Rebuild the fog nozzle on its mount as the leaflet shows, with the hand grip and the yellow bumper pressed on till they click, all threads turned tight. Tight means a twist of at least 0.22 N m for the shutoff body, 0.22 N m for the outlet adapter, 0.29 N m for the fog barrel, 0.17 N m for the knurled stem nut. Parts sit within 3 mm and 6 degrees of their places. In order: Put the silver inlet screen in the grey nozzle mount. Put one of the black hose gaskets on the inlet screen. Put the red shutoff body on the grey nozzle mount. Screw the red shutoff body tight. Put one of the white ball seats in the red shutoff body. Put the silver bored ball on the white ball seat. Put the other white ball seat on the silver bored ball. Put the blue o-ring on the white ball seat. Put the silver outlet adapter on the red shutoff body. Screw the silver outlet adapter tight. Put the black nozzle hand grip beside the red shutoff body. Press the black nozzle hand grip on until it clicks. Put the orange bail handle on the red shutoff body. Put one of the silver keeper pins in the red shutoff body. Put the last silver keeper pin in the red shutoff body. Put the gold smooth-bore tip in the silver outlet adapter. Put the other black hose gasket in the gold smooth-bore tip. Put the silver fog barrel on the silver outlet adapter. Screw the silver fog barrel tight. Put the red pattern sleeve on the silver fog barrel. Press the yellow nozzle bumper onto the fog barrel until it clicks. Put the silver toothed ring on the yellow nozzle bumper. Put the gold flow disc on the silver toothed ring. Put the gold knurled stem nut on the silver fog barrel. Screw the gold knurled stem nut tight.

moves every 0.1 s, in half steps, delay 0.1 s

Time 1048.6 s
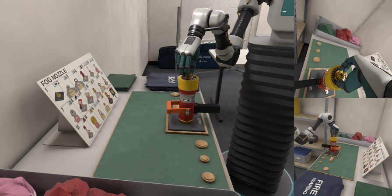C525 R540560441499600500453500412030t515524624i524569625m507569625r490541566l478540559e596556509

R504496501500390498500l501499501
R504496501498388498500t500505500i500495500m500495500
R502496500498384498500
R502494500498392498500t500505500i500495500m500495500
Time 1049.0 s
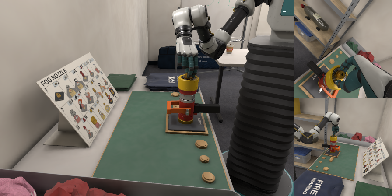C525 R541560441499600500528500404025t515526625i524567625m507567625r490541566l479539560e582546510

R502494500498432498500t500501500i499500500m500499500
R504494501500478500500t500508498i499497499m499496499r500500499l500500499
R503496503500504500500t502520493i499491497m499491496r500500497l500500497
R503496503500516500500t503530488i498486495m499487494l501500497
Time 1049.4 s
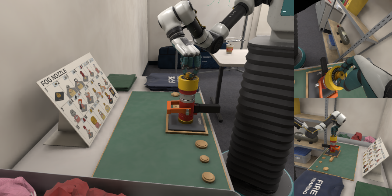C525 R540560441500600500563500422019t515529624i523564625m506564625r490540565l479539559e579541505

R502496500500552500500r500500497
R504496499502590500500i498486496m500486494r500500497l501501497
R504496499500612500500i498486495
R504496499500616502500r500500497l500500498
